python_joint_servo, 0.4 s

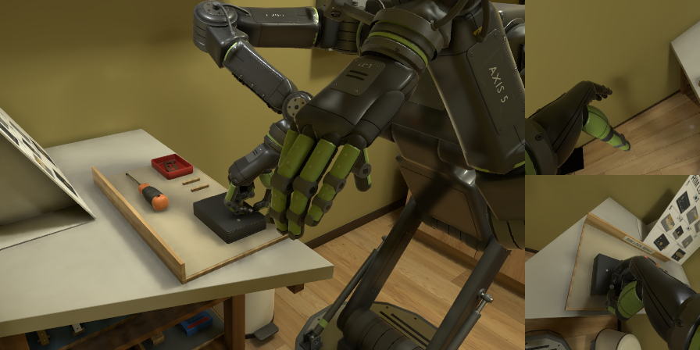R joints 94 26 -117 123 -133 89 -52, 413 -98 32, -1 -1 -100, 93 -37 0, 3, tips 17 34 106, 21 59 108, 6 45 63, -10 41 56, -22 42 51. L joints 63 23 -18 98 31 -115 22, 558 227 264, 0 0 -100, -100 0 0, 96, tips 15 12 123, 21 -106 124, 4 -106 125, -13 -107 122, -28 -104 102. Torso joints 399. Base. Camera 833 482 470, -55 -71 -44, -80 60 2
right.servo_j([1.637, 0.448, -2.047, 2.155, -2.313, 1.545, -0.911])
right.gripper.move(0.003)
right.move_thumb(0.017, 0.034, 0.106)
right.move_index(0.021, 0.059, 0.108)
right.move_middle(0.006, 0.045, 0.063)
right.move_ring(-0.010, 0.041, 0.056)
right.move_little(-0.022, 0.042, 0.051)
left.servo_j([1.100, 0.394, -0.322, 1.718, 0.540, -2.009, 0.392])
left.gripper.move(0.096)
left.move_thumb(0.015, 0.012, 0.123)
left.move_index(0.021, -0.106, 0.124)
left.move_middle(0.004, -0.106, 0.125)
left.move_ring(-0.013, -0.107, 0.122)
left.move_little(-0.028, -0.104, 0.102)
torso.move(0.399)
base.move(0.000, 0.000, 0.000)

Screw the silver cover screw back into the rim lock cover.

right.servo_j([1.722, 0.694, -2.173, 2.209, -2.533, 0.948, -1.595])
right.gripper.move(0.004)
right.move_thumb(0.017, 0.033, 0.106)
right.move_index(0.019, 0.061, 0.108)
right.move_middle(0.006, 0.044, 0.069)
right.move_ring(-0.010, 0.040, 0.062)
right.move_little(-0.021, 0.040, 0.057)
left.servo_j([1.097, 0.394, -0.323, 1.717, 0.539, -2.007, 0.392])
torso.move(0.401)
